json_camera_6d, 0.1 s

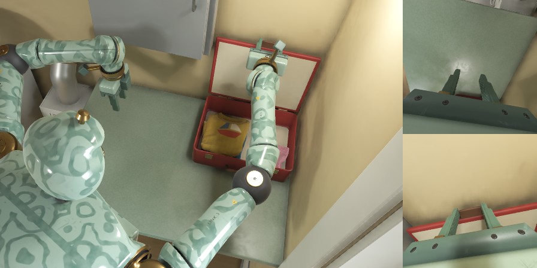R 210 -275 1146, 22 -69 69, 97 23 -8, 50. L -260 -104 1181, -3 59 81, 25 -78 58, 45. Base. Camera 1114, 8 -57 -81
{"right": {"position": [0.210, -0.275, 1.146], "rotation": [0.104, -0.689, -0.717, 0.971, 0.228, -0.079], "gripper": 0.050}, "left": {"position": [-0.260, -0.104, 1.181], "rotation": [-0.967, -0.222, 0.122, 0.251, -0.776, 0.578], "gripper": 0.045}, "base": [0.000, 0.000, 0.000]}

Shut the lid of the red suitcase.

{"right": {"position": [0.209, -0.271, 1.143], "rotation": [0.099, -0.693, -0.714, 0.972, 0.222, -0.081], "gripper": 0.046}, "left": {"position": [-0.259, -0.104, 1.181], "rotation": [-0.967, -0.222, 0.122, 0.251, -0.776, 0.579], "gripper": 0.045}, "base": [0.000, 0.000, 0.000]}
